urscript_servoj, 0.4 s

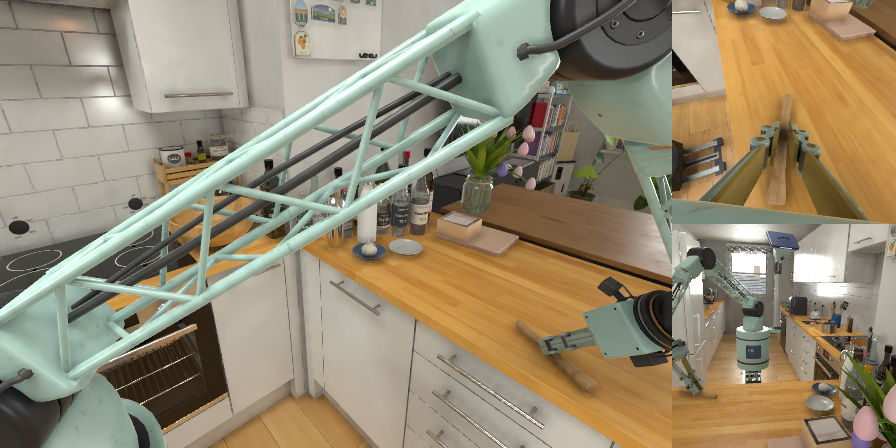R joints 33 55 87 -130 -55 -131, 872 -288 947, 29 56 -78, 89 -45 0, 17. Torso joints 185. Camera 138 -418 1493, 58 71 -40, 77 -64 -1
servoj([0.5691, 0.9577, 1.5129, -2.2748, -0.9634, -2.2884])
rq_move(230)
set_torso([0.185])

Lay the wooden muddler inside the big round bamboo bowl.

servoj([0.5641, 0.9429, 1.5283, -2.2754, -0.9523, -2.2857])
rq_move(255)
